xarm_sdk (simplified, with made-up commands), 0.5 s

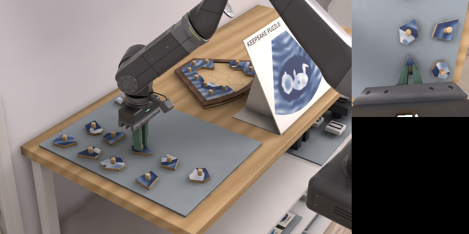R 581 230 30, 0 0 -100, -13 99 0, 11. Base. Camera -273 1090 874, 55 -64 -53, -76 -66 1
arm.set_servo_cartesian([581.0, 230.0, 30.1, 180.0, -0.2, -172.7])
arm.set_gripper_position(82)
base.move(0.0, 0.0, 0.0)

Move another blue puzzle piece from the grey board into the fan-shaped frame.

arm.set_servo_cartesian([585.9, 217.4, 59.0, 180.0, -0.3, -174.2])
arm.set_gripper_position(0)
base.move(0.1, -0.1, 0.0)
